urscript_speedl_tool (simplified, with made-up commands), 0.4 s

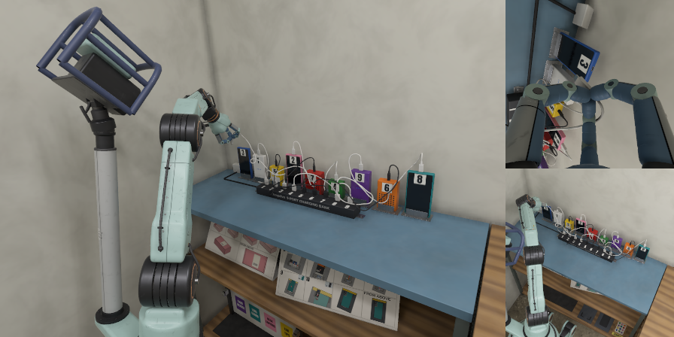R -124 310 1259, 36 75 55, 61 -64 47, 2, tips 0 -7 131, 9 4 132, -9 4 132. Base. Camera 527, -4 34 94, 99 11 0

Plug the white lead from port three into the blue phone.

speedl(in_tool([0.016, 0.064, 0.112, -0.30, -0.13, -0.28]), a=5)
rq_move(255)
set_thumb([0.000, 0.000, 0.000])
set_index([0.000, 0.000, 0.000])
set_middle([0.000, 0.000, 0.000])
set_base([0.000, 0.000, 0.000])
